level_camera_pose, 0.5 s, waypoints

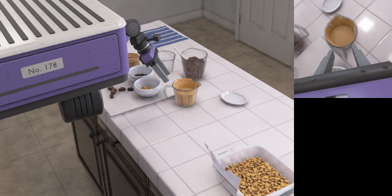R 26 864 1611, 53 84 -6, -11 0 -99, 50. Camera 996, -3 51 86, 100 7 0
R506716653553584494489500401050

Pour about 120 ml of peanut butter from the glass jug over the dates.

R508736652550587494488500401042
